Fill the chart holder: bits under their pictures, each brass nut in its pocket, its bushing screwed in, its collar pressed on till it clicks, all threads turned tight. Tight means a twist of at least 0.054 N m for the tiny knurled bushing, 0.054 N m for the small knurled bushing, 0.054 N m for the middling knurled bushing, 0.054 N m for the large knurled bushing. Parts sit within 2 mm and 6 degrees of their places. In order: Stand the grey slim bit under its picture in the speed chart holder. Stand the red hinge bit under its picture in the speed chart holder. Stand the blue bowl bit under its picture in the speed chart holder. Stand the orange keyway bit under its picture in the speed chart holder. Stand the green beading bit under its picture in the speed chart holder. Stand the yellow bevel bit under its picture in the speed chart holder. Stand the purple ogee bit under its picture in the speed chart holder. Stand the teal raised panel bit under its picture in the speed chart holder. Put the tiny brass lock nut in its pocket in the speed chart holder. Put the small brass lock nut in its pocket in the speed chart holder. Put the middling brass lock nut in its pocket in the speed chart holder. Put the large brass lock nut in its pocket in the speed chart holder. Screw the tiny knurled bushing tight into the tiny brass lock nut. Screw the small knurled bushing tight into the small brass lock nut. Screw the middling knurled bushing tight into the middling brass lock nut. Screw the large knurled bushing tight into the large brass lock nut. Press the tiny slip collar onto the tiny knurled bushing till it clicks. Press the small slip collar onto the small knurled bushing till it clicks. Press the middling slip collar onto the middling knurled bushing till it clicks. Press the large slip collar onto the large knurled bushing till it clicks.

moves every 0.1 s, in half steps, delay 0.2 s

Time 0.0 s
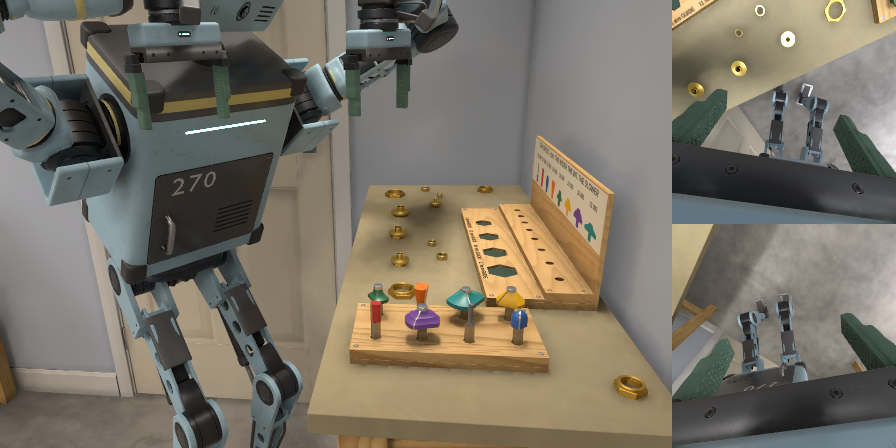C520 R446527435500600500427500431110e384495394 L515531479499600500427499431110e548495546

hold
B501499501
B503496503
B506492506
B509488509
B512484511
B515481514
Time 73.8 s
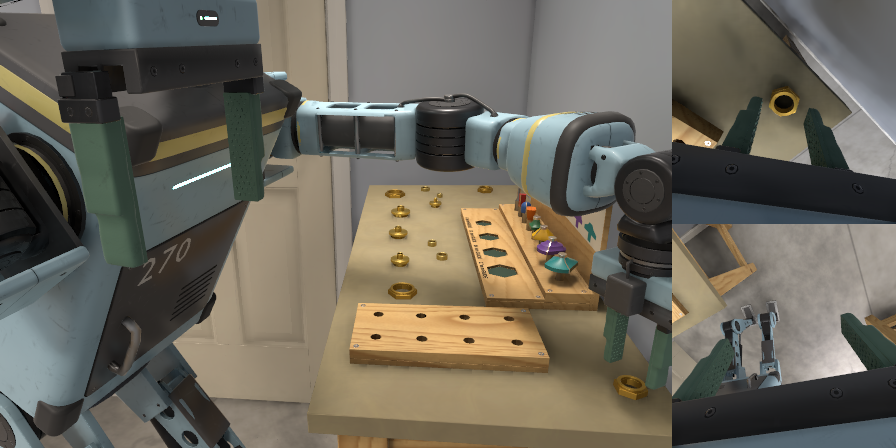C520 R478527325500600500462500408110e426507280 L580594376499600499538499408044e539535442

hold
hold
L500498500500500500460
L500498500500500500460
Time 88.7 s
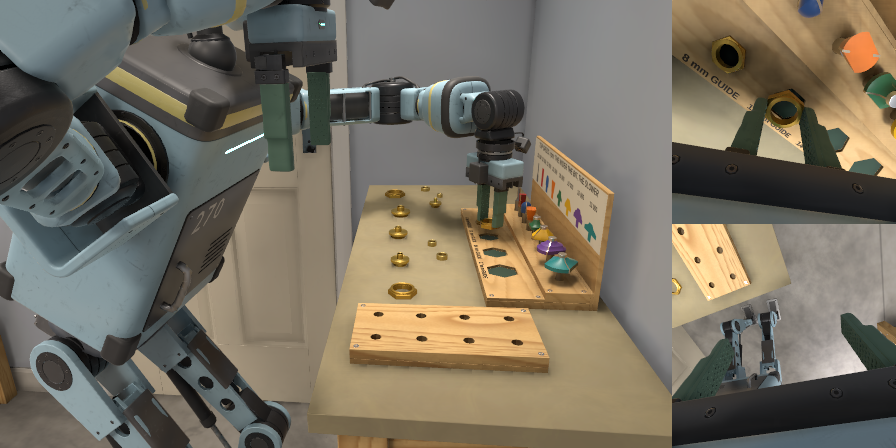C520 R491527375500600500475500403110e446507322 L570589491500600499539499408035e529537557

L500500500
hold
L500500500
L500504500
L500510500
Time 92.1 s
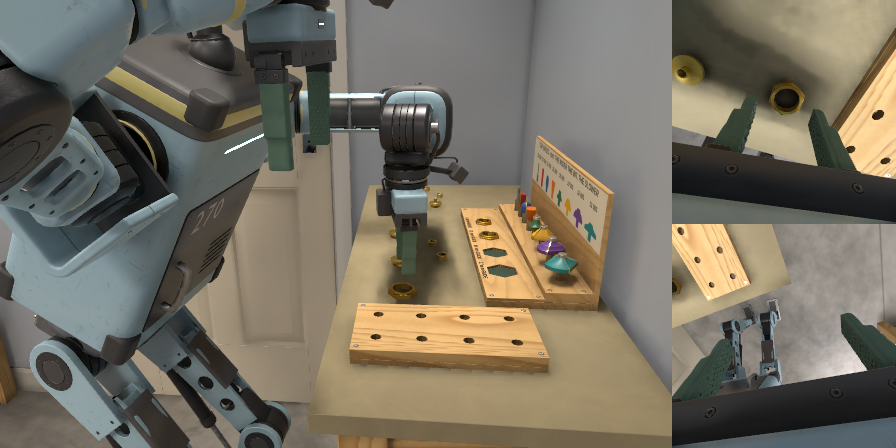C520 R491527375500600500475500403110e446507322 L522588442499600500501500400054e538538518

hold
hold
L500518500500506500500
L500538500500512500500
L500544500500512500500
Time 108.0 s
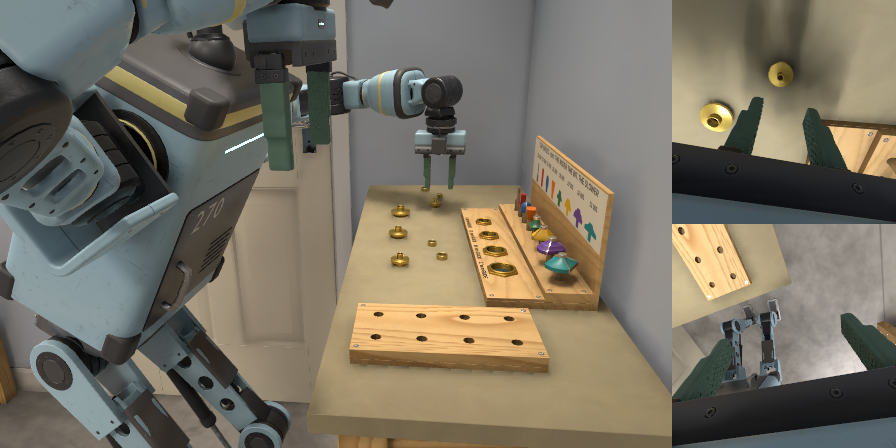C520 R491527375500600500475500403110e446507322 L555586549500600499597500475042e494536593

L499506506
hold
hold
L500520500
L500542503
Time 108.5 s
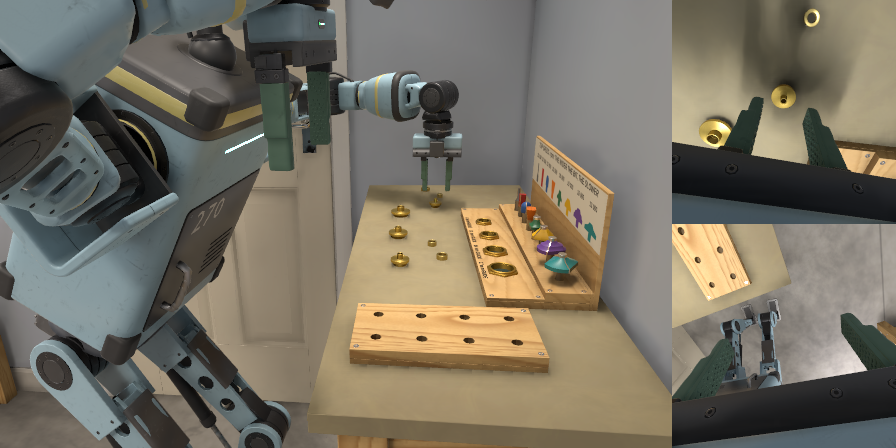C520 R491527375500600500475500403110e446507322 L554588553500600499598499479042e490536595

L500546503
L500538503
L500522500
hold
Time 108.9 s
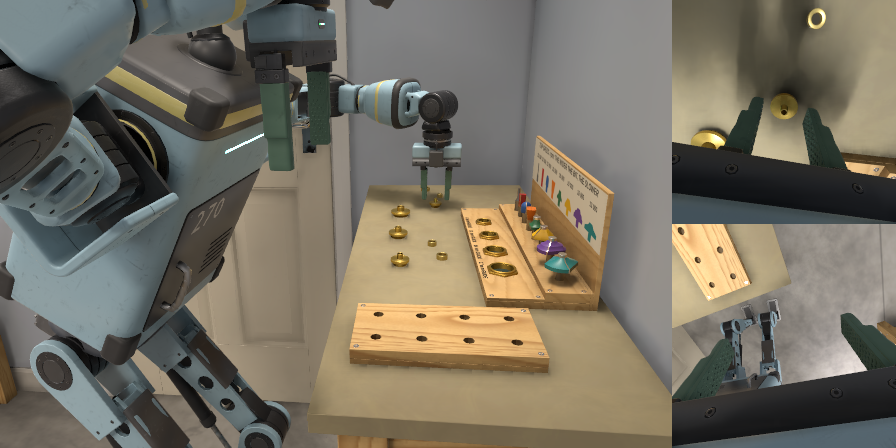C520 R491527375500600500475500403110e446507322 L554595553500600499598500479042e490537595

hold
L500498500502500499460
L500498500502500499460
L500500500500500500460
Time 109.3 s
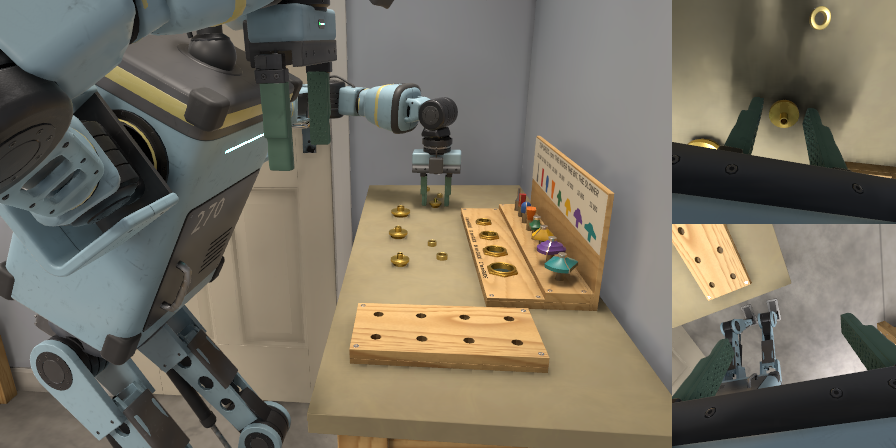C520 R491527375500600500475500403110e446507322 L554598553500600499598500479042e490537595

L500500500
hold
hold
hold
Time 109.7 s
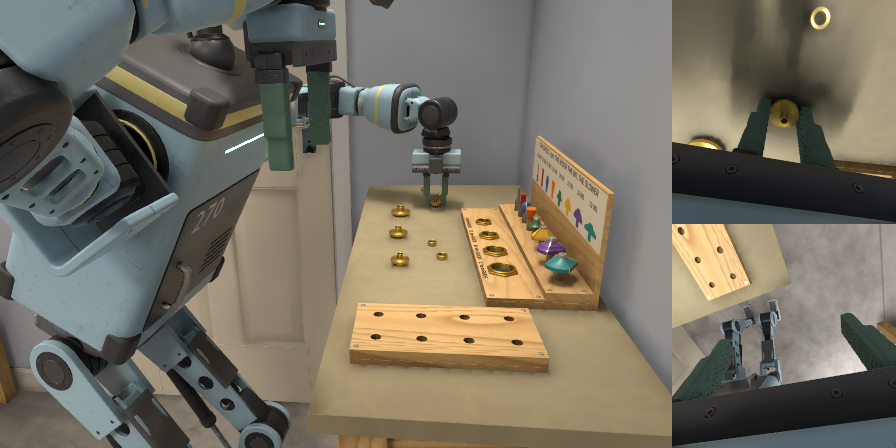C520 R491527375500600500475500403110e446507322 L554598553500600499598499479028e490537595

hold
L504482492500498500500
L509464481500496500500
L521458453500494500500
L531466426500490500500e560494467
L538472409500488500500e575492454
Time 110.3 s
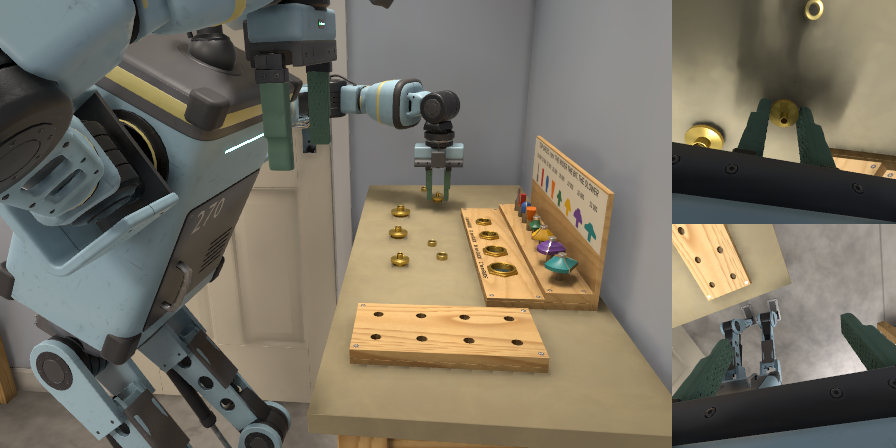C520 R491527375500600500475500403110e446507322 L556593550501600499598499481028e491537595

L540478408500488500500e573492450
L538486409500488500500
L538488409500486500500
L538492409500486500500
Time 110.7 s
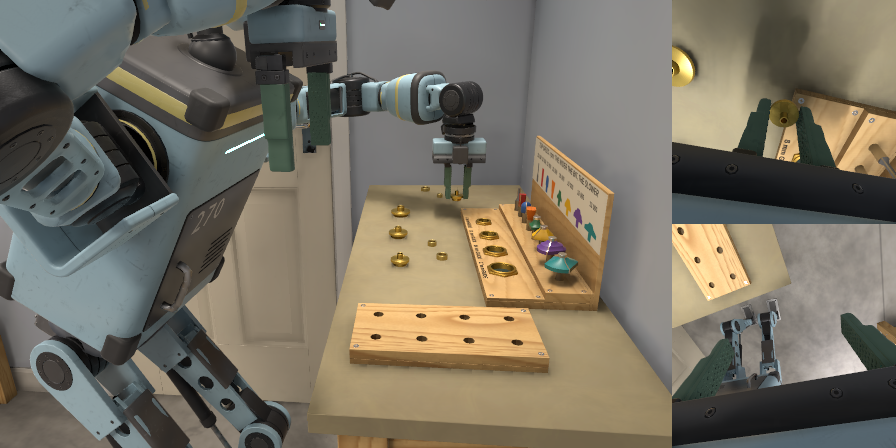C520 R491527375500600500475500403110e446507322 L564587531500600499599500489028e506536586

L534500414500488500500
L526512440
L514520468499496498500
L505516489
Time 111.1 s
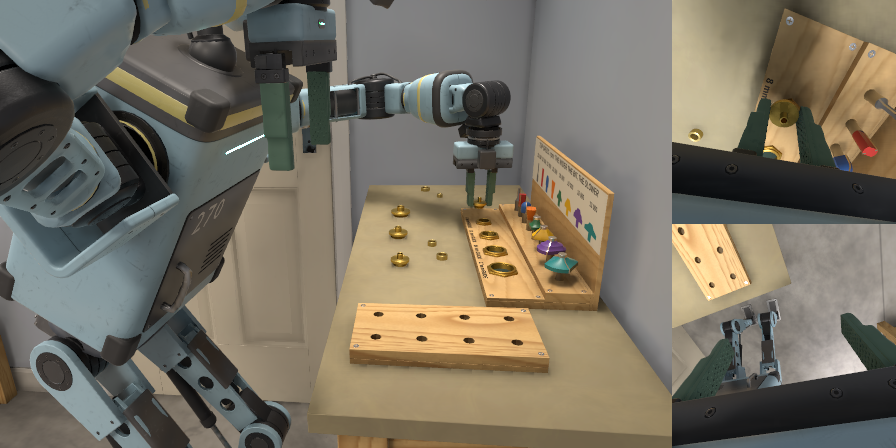C520 R491527375500600500475500403110e446507322 L571586512499600499600501498028e520536572

hold
L500500500
L500500500
L500502500
L500508500
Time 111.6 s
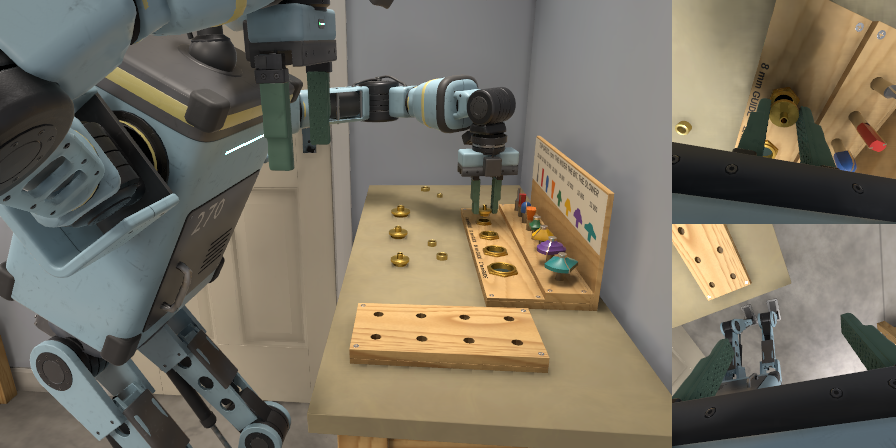C520 R491527375500600500475500403110e446507322 L572589510500600499600500500028e522537569

L500516500
L500516500
L500512500500508500500
L500506500500544500500e500494500
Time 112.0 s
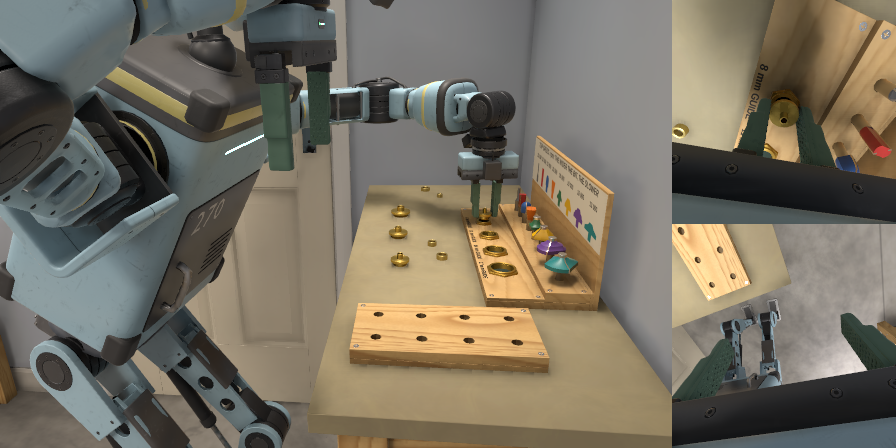C520 R491527375500600500475500403110e446507322 L572591510500600499600500500028e522538569

L500502500500582500500
L500502500500600500500
L500502500500604500500
L500502500500604500500e500498500
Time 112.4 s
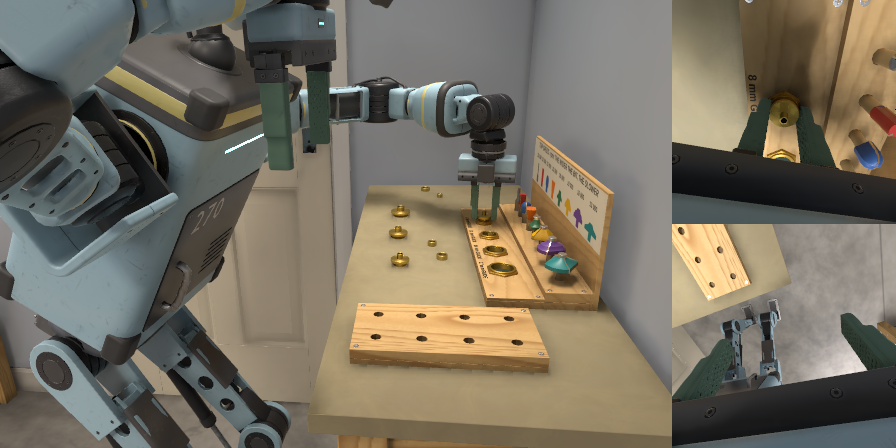C520 R491527375500600500475500403110e446507322 L572592510500600499592500460028e522538569

L500502500501604502500
L500502500500606500500
L500502500500604500500
L500502500500604500500e500498500
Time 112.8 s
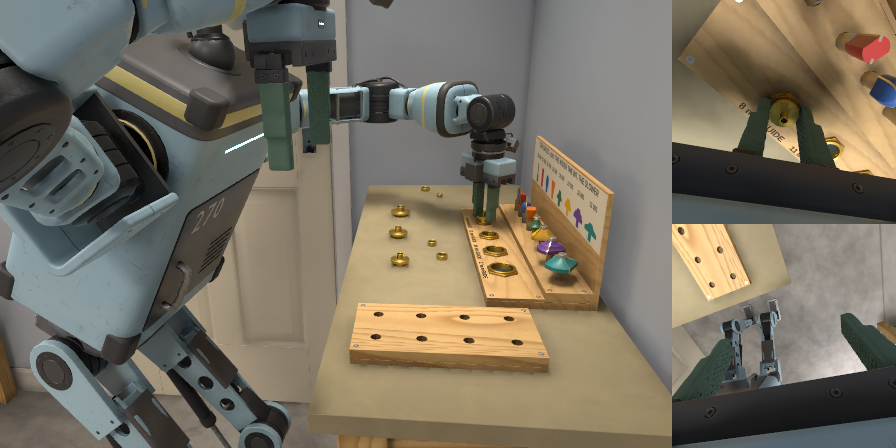C520 R491527375500600500475500403110e446507322 L572592510500600499546499411028e522538569

L500502500500604500500
L500502500500604500500
L500502500500606500500e502496499
L500502500500606500500
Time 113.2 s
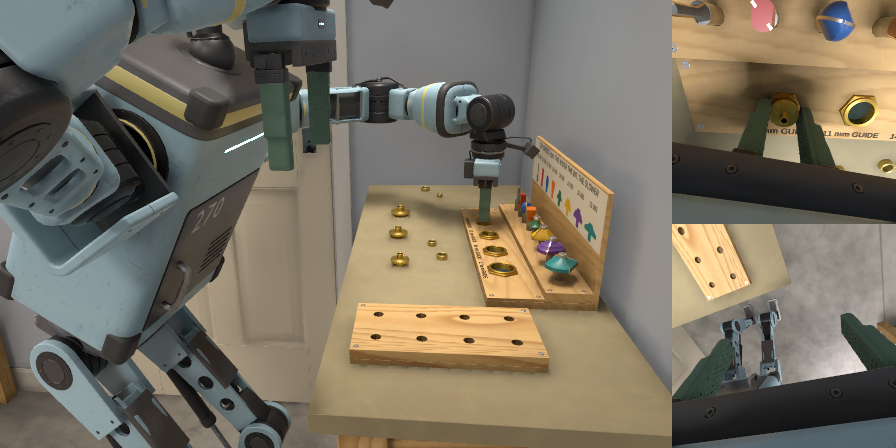C520 R491527375500600500475500403110e446507322 L572592510500600499461499408028e522538569

L500502500500604500500
L500502500500604500500
L500502500500604500500e500498500
L500502500500604500500
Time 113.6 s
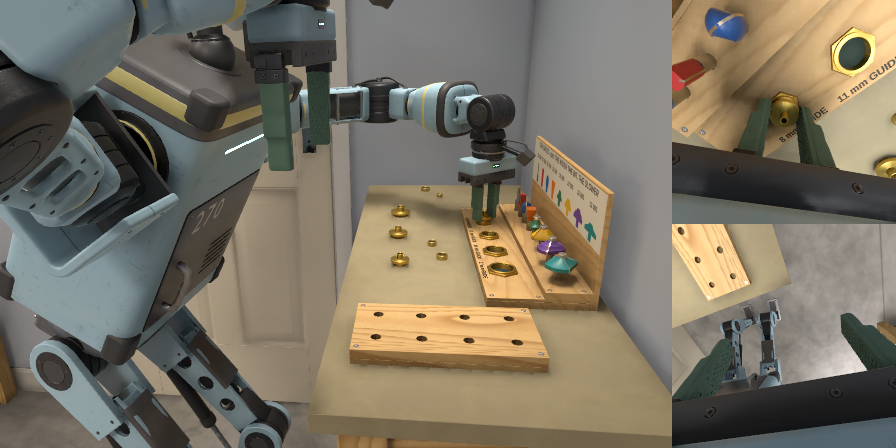C520 R491527375500600500475500403110e446507322 L572592510500600499412499453028e522538569

L500502500500604500500
L500502500500606500500
L500502500500606500500e500496500
L500502500500604500500
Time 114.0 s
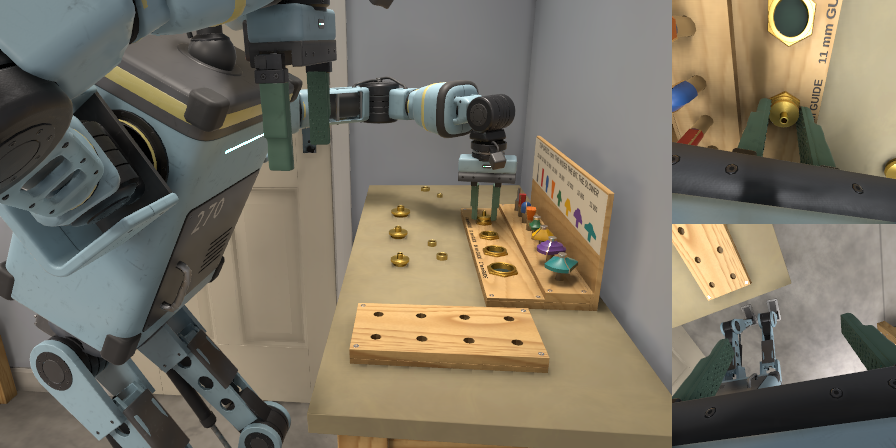C520 R491527375500600500475500403110e446507322 L572592510500600499407500538028e522538569

L500502500500604500500
L500502500500606500500
L500502500500606500500e502496499
L500502500500604500500
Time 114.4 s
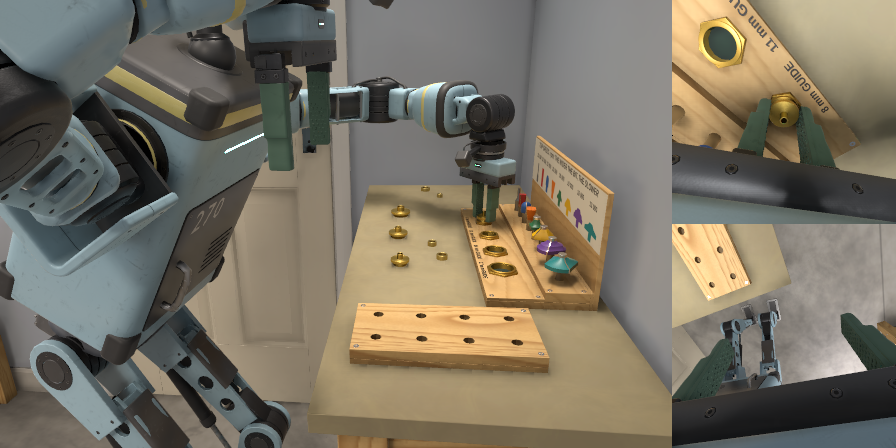C520 R491527375500600500475500403110e446507322 L572592510500600499452501588028e522538569

L500502500500604500500
L500502500501606502500
L500502500501600502500e500498500
L500502500500562500500
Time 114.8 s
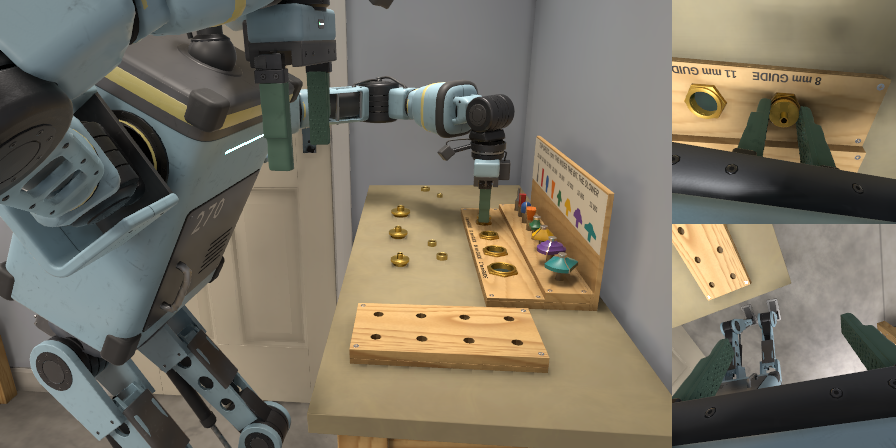C520 R491527375500600500475500403110e446507322 L572592510500600499536501593028e522538569

L500502500500522500500
hold
hold
L500502500500500500510
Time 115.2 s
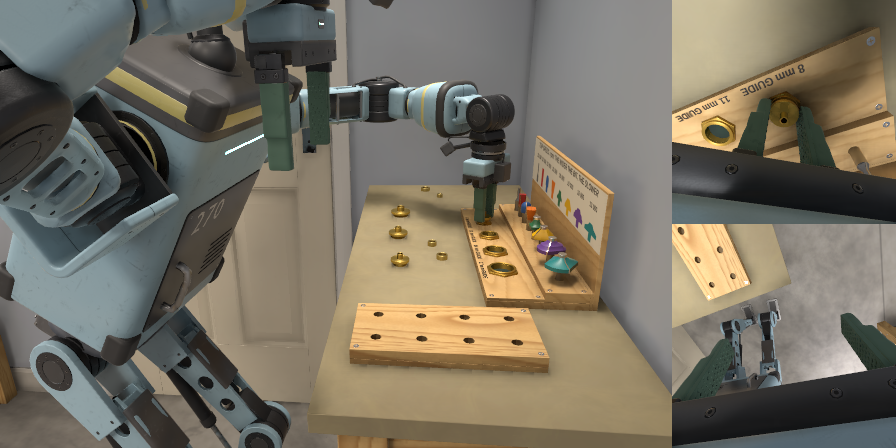C520 R491527375500600500475500403110e446507322 L572593510500600499568501573028e522537569

L500502500500500500506
hold
hold
L500498500500474500500
L502498499500430500500
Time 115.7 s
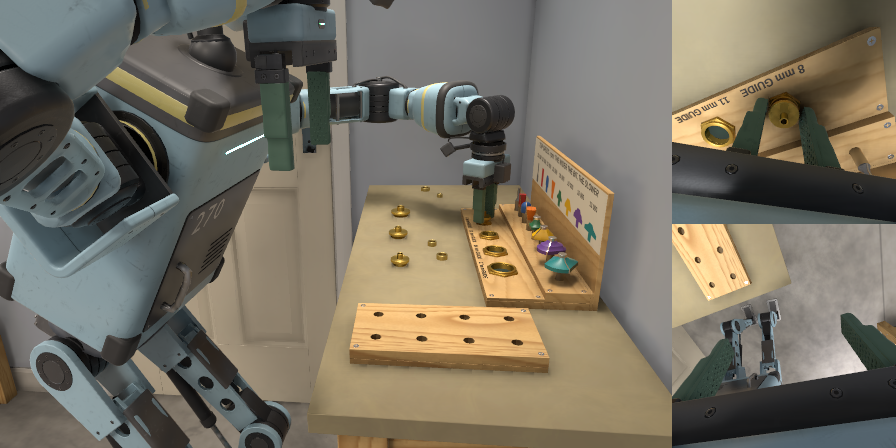C520 R491527375500600500475500403110e446507322 L572593510500600499569501573034e522537569

L502500499500400500500e500498500
L500500500500390500500
L500500500500388500500
L500500500500386500500e498498501
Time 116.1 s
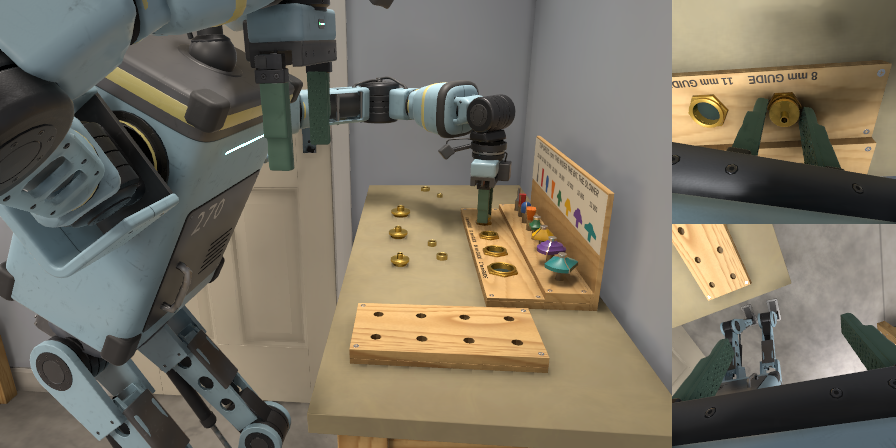C520 R491527375500600500475500403110e446507322 L572593510500600499531501595034e522538569

L500500500500388500500
L500500500500388500500
L500502500500388500500
L500500500500390500500e500496500
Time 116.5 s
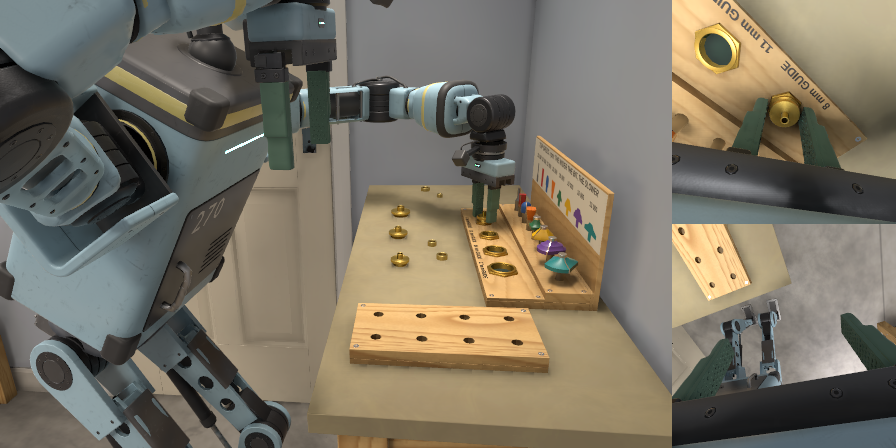C520 R491527375500600500475500403110e446507322 L572592510500600499451501587034e522537569

L500498500500388500500
L500498500500386500500
L498502501500388500500
L500500500500388500500e502496499
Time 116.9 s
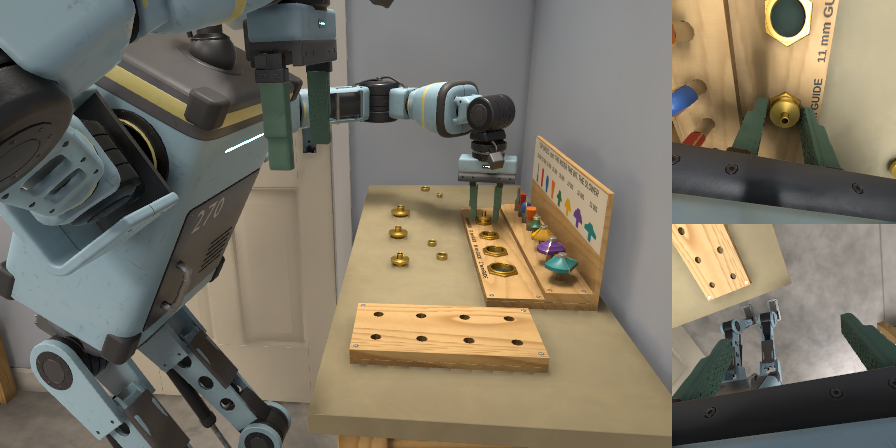C520 R491527375500600500475500403110e446507322 L572592510500600499402500522034e522537569

L500500500500390500500
L500498500500390500500
L500500500500388500500
L500500500500388500500e500496500
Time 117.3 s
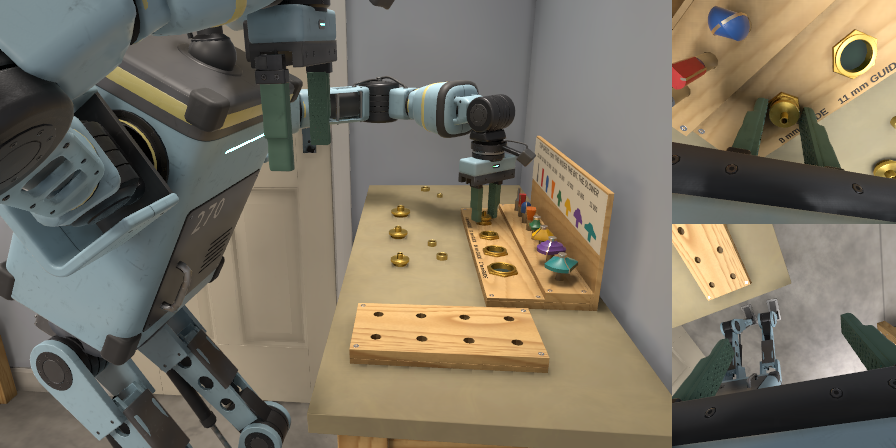C520 R491527375500600500475500403110e446507322 L572593510500600499418499443034e522538569

L500500500500388500500
L500498500500388500500
L500502500500388500500e500500500
L500500500500388500500
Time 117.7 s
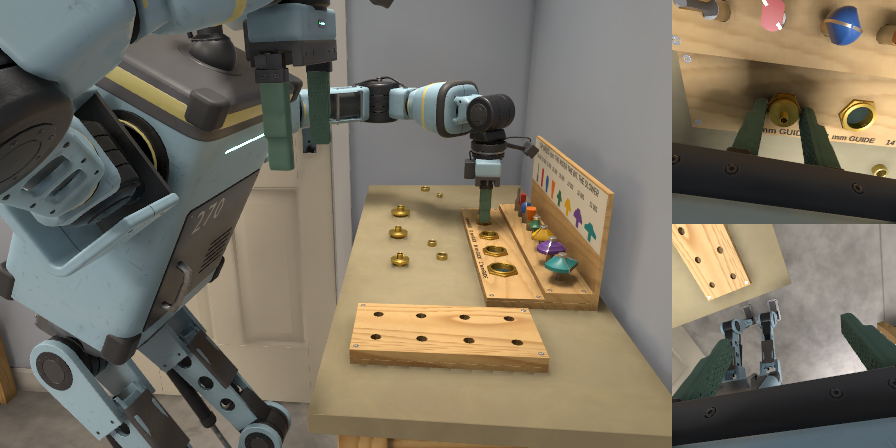C520 R491527375500600500475500403110e446507322 L572592510500600499477499403034e522538569

L500500500500388500500
L500500500500388500500e500500500
L500500500500388500500
L502498499500388500500
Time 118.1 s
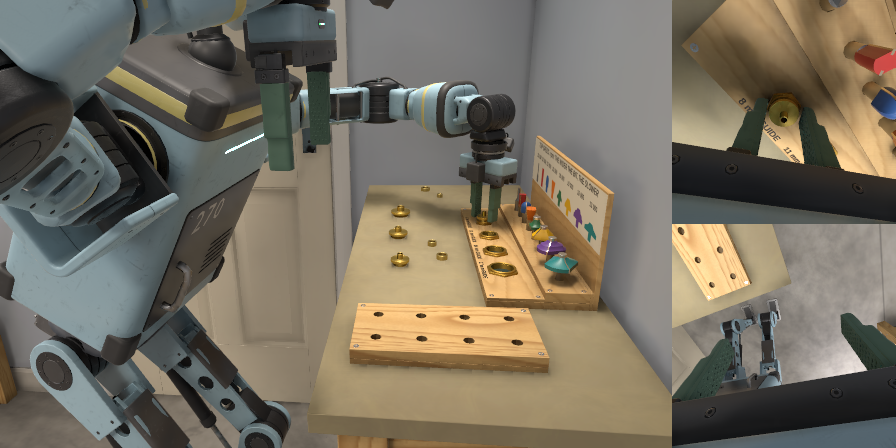C520 R491527375500600500475500403110e446507322 L572592510500600499556499417034e522538569

L500500500500388500500e500498500
L500500500502388499500
L500500500502414499500
L499502498500458500500
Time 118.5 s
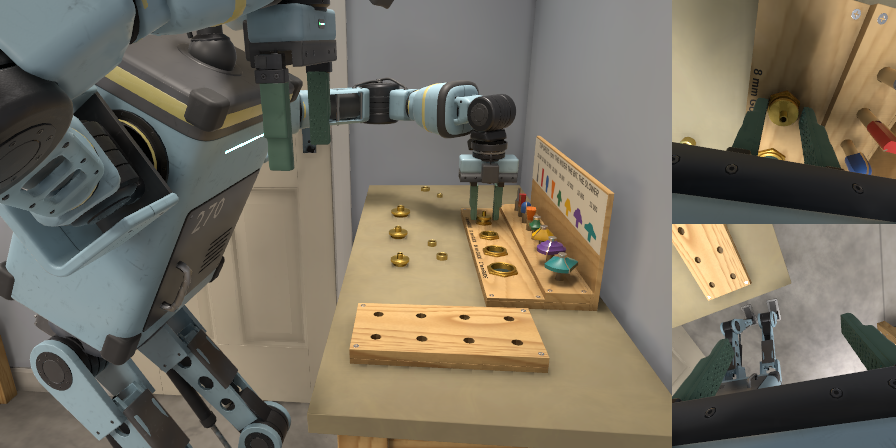C520 R491527375500600500475500403110e446507322 L572592510499600499600501497034e522538568

L500500500
hold
L500500500500500500490
hold
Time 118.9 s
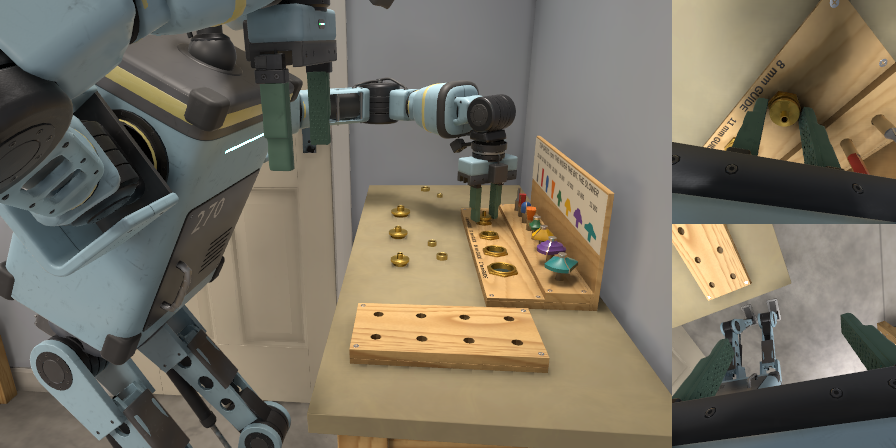C520 R491527375500600500475500403110e446507322 L572592510500600499594501535034e522538568

L500500500
hold
L500500500500508500495
L500500500500546500500
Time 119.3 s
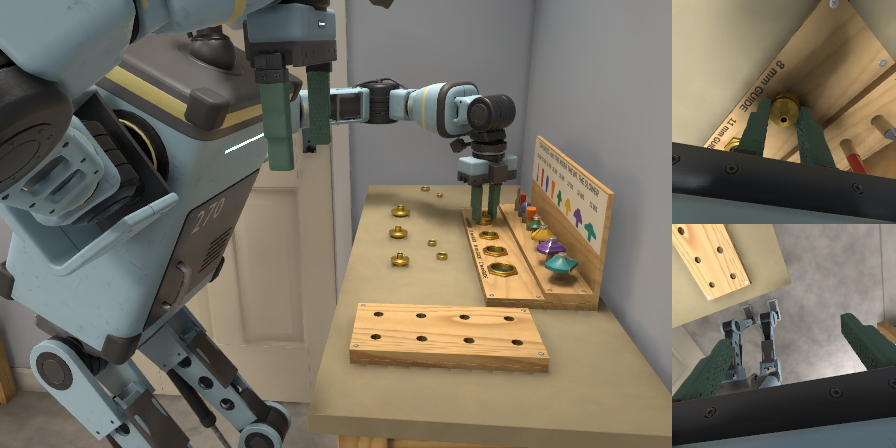C520 R491527375500600500475500403110e446507322 L572592510500600499593501536028e522538568

L500500500500588500500e500496500
L500500500500608500500
L500500500500610500500
L500500500500612500500e502498499
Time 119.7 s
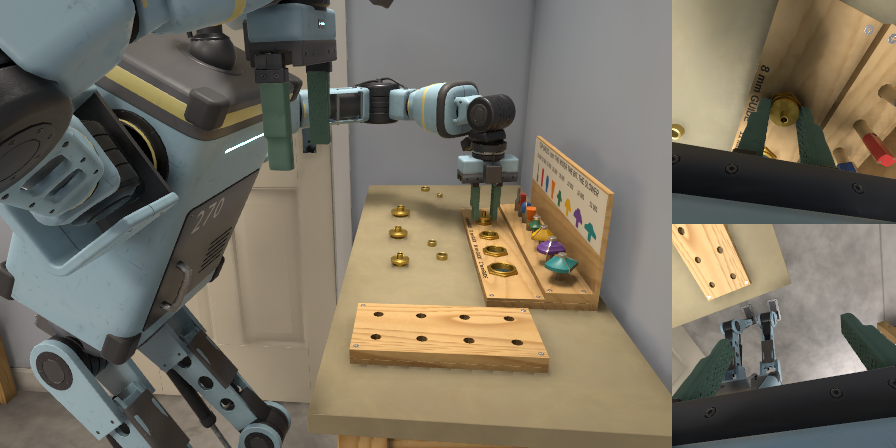C520 R491527375500600500475500403110e446507322 L572592510500600499600500493027e522538568

L500500500500612500500
L500500500498612501500
L502500499498612501500e500496500
L502500499500612500500
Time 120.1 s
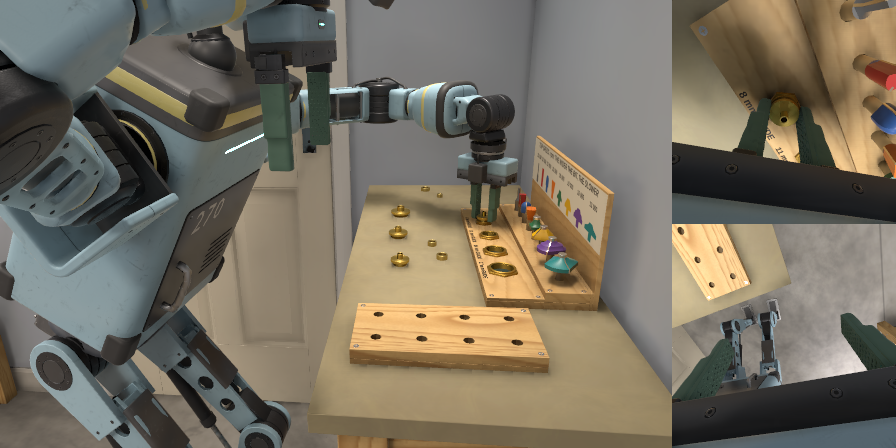C520 R491527375500600500475500403110e446507322 L572593510500600499562499422027e522538569

L502500499500612500500
L502500499500612500500
L502500499500612500500e500496500
L502500499500612500500
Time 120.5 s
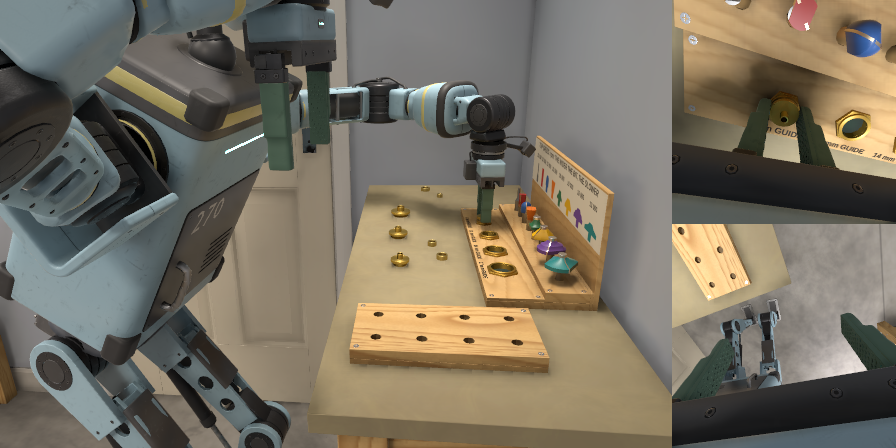C520 R491527375500600500475500403110e446507322 L572593510499600499484499401027e522538569

L502500499500612500500
L502500499500612500500
L502500499499612498500e500496500
L502500499499612498500
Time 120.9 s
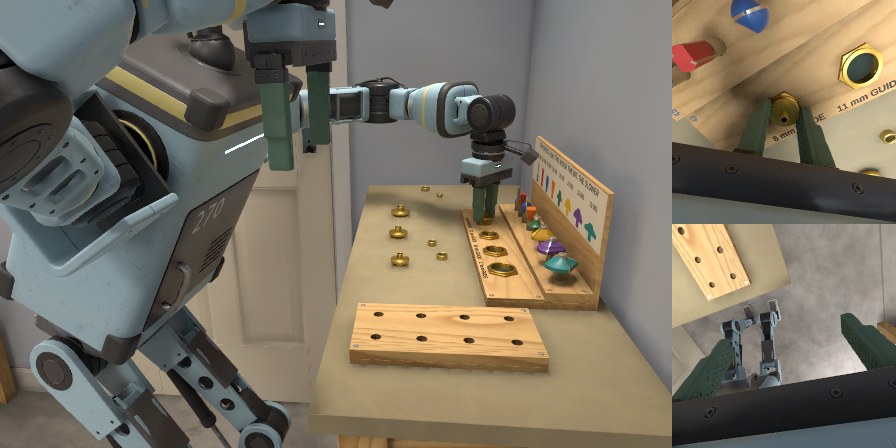C520 R491527375500600500475500403110e446507322 L572593510499600499416499446027e522538568

L502500499500612500500
L500502500500612500500
L500502500500612500500e502496499
L500502500500612500500
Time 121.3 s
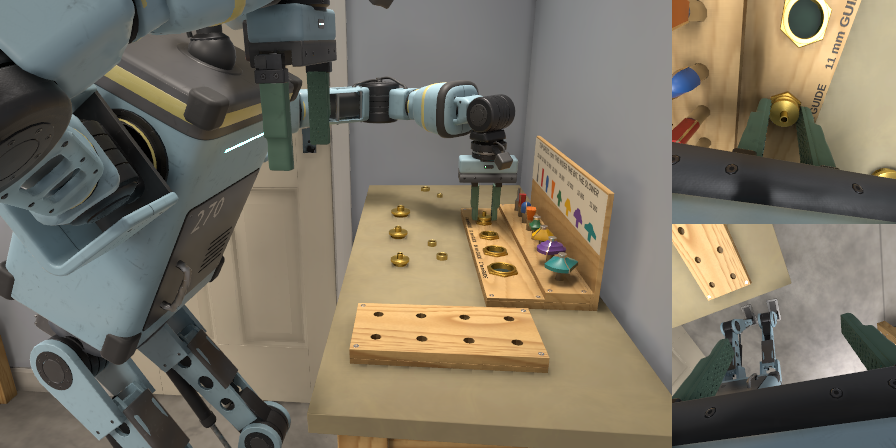C520 R491527375500600500475500403110e446507322 L572593510500600499401500515027e522538569

L500500500500612500500
L500502500500612500500
L500502500500612500500e500496500
L500502500500612500500
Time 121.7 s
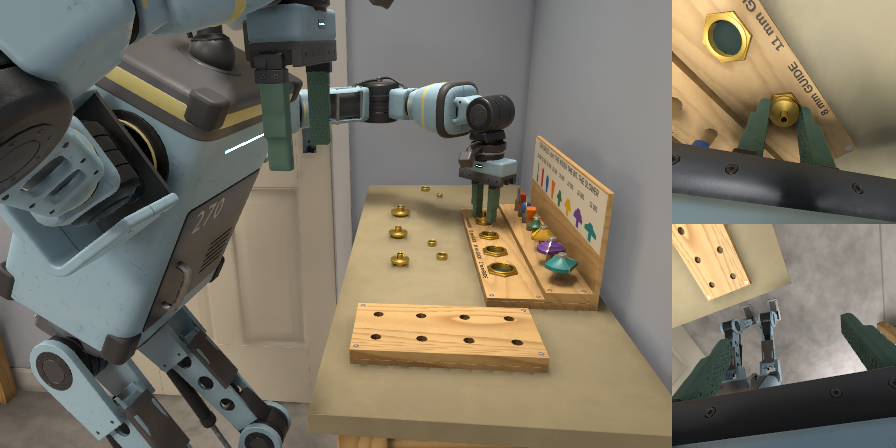C520 R491527375500600500475500403110e446507322 L572593510500600499454501589027e522538569

L500500500500612500500
L500500500501612502500
L500500500500604500500e502498499
L500500500500566500500
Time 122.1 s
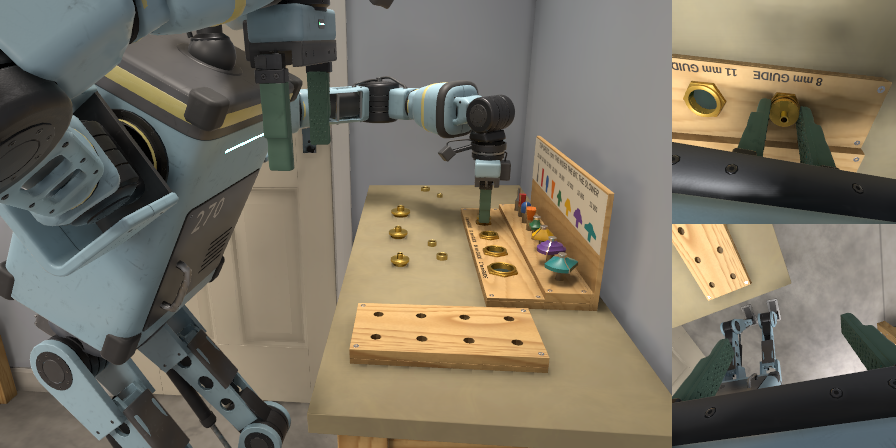C520 R491527375500600500475500403110e446507322 L572593510500600499535501594027e522538569

hold
L500500500500504500500
hold
L500500500500500500510
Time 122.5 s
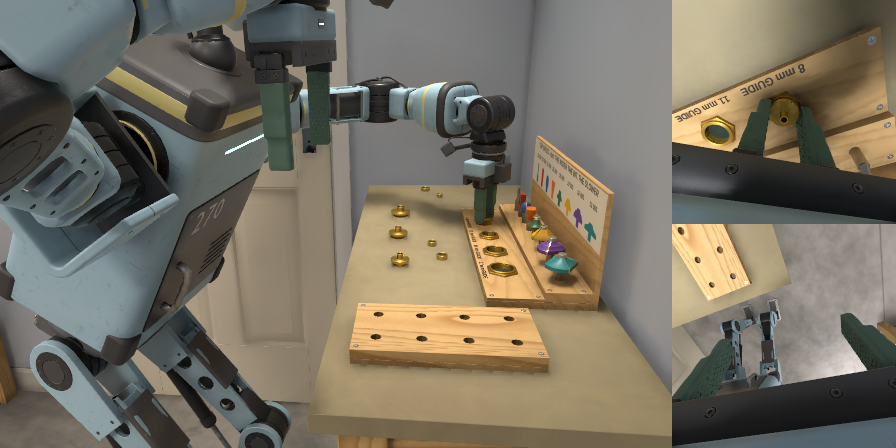C520 R491527375500600500475500403110e446507322 L572593510500600499568501573027e522537569

L500500500500500500506
hold
hold
L500500500500492500500
L500500500500454500500
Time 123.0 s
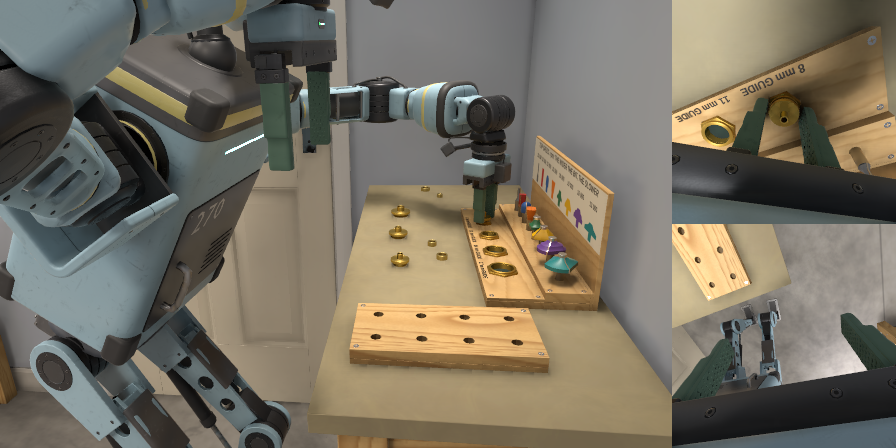C520 R491527375500600500475500403110e446507322 L572593510500600499568501573033e522537569

L500500500500412500500
L500500500500392500500e500496500
L500500500500388500500
L500500500500388500500
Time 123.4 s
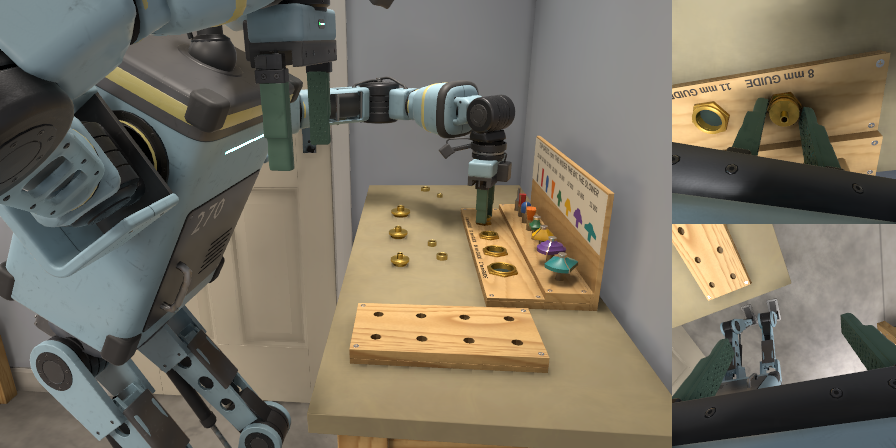C520 R491527375500600500475500403110e446507322 L572593510500600499540501591033e522538569

L500500500500388500500
L500500500500388500500e500496500
L500500500500388500500
L500500500500388500500
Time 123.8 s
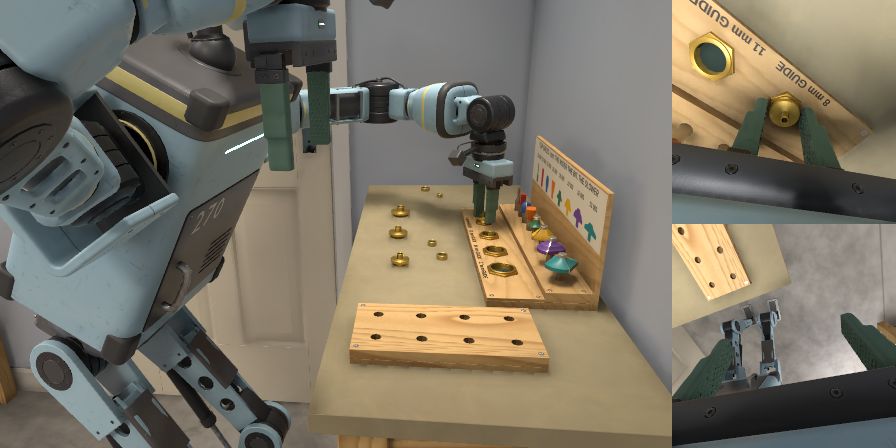C520 R491527375500600500475500403110e446507322 L572593510500600499470501595033e522538569

L500500500500388500500
L500500500500388500500e502496499
L500500500500388500500
L500498500500388500500
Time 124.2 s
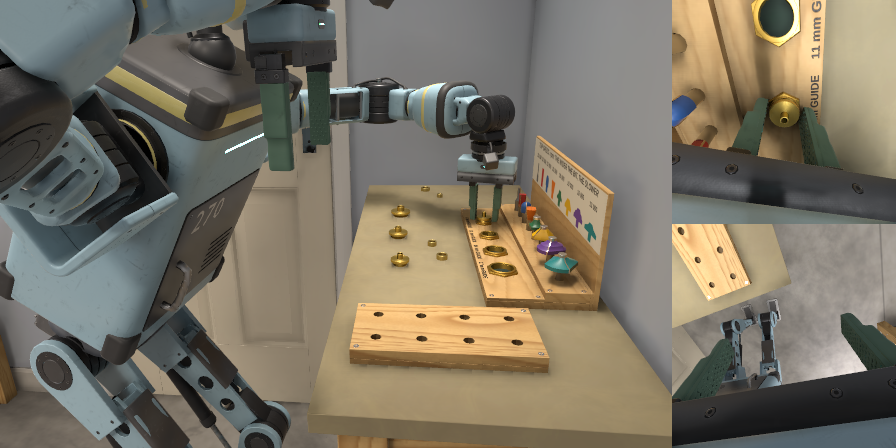C520 R491527375500600500475500403110e446507322 L572593510500600499409501542033e522538569

L500498500500388500500
L500500500500388500500e500496500
L500500500500388500500
L500500500500386500500
